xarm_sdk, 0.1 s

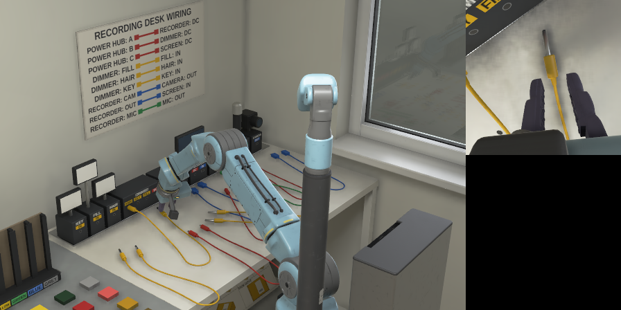R 754 -229 40, 43 -15 -89, -34 -94 0, 24. Base. Camera -699 1230 1155, 57 -71 -41, -78 -63 1
arm.set_servo_cartesian([754.2, -229.1, 40.5, -179.9, -27.0, -20.1])
arm.set_gripper_position(289)
base.move(0.0, 0.0, 0.0)

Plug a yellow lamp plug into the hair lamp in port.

arm.set_servo_cartesian([761.1, -233.3, 23.9, -179.9, -27.0, -19.2])
